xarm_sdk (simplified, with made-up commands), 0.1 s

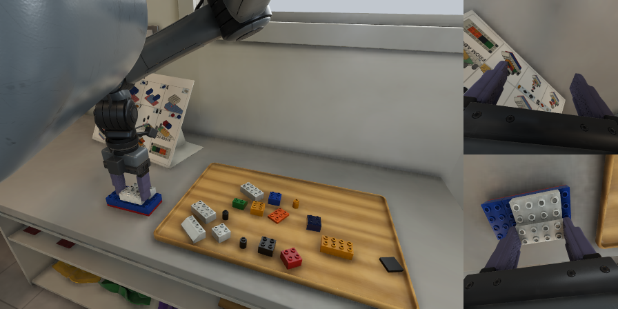R 389 -13 56, 0 0 -100, -40 -91 0, 62. L 631 113 209, 0 0 -100, 0 100 0, 94. Base. Camera -158 -197 451, 87 -10 -47, -11 -99 2
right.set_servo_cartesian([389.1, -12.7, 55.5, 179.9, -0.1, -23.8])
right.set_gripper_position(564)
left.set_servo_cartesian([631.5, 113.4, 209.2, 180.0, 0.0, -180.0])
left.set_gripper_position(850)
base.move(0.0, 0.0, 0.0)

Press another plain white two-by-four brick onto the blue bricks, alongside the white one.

right.set_servo_cartesian([388.9, -12.8, 52.1, 179.9, -0.2, -23.9])
right.set_gripper_position(446)
base.move(-0.1, 0.0, 0.0)
